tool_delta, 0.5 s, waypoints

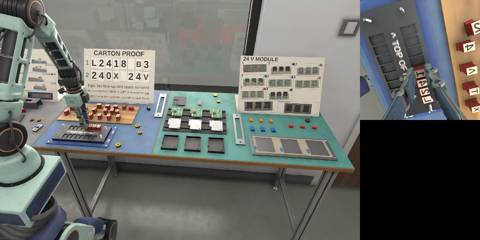R -471 702 947, 1 100 1, 11 -1 99, 20. Base. Camera 746, -1 59 81, 100 2 0

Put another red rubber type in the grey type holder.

R500500500500500500510 B500500500
